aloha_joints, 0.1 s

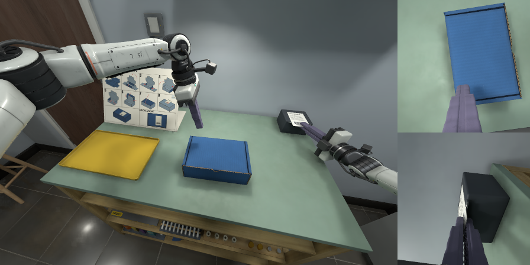R joints 59 49 -82 53 -141 -25 132, 746 -377 895, 93 35 -12, -13 0 -99, 3. L joints 101 23 -97 69 -70 81 -44, 564 85 981, 1 -24 -97, -100 -3 0, 0. Torso joints 343. Base. Head 10 42. Camera 153 14 1319, 73 13 -67, 17 -98 0
[1.769, 0.407, -1.698, 1.207, -1.218, 1.416, -0.763, 0.00, 1.022, 0.864, -1.439, 0.921, -2.463, -0.437, 2.310, 0.03, 0.343, 0.000, 0.000, 0.000, 0.174, 0.735]

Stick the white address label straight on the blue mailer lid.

[1.771, 0.413, -1.697, 1.219, -1.219, 1.413, -0.758, 0.00, 0.966, 0.857, -1.361, 0.919, -2.426, -0.490, 2.212, 0.00, 0.343, 0.000, 0.000, 0.000, 0.174, 0.735]
